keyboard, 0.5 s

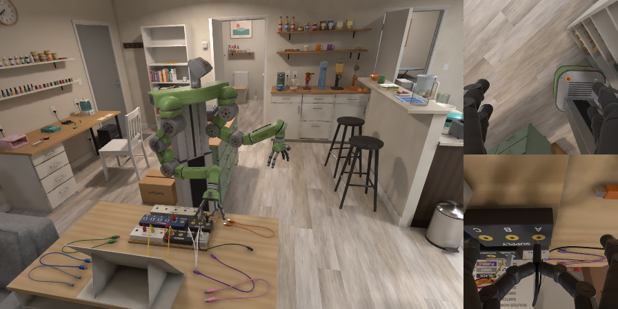R -158 912 1133, -12 75 -65, 99 1 -17, 126, tips 18 -84 142, 18 82 143, -18 4 140, -18 -15 140. L 285 785 1524, 0 100 0, -79 0 -62, 126, tips 18 74 147, 18 -74 147, -18 -74 147, -18 74 147. Base. Camera 1775, -2 43 90, 100 4 0

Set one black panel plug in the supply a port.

R> d2 f3
